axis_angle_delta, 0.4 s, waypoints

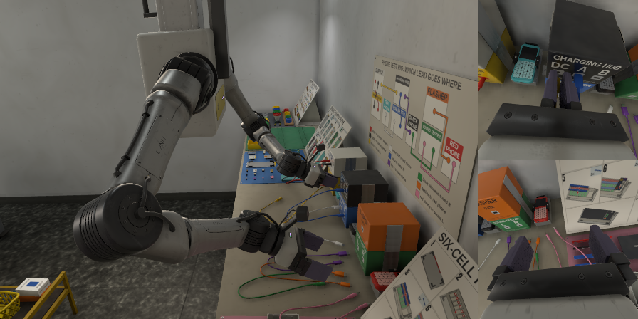R 334 -360 178, 90 0 -44, 0 -100 0, 94. L 459 117 137, 90 -1 -43, -1 -100 0, 9. Base. Camera 219 -995 681, -8 93 -37, 100 6 -6

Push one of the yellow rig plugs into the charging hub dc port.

right position: 0.0 0.0 0.0
left position: 1.0 0.0 0.1; gripper: 0.0
base: 0.0 0.0 0.0
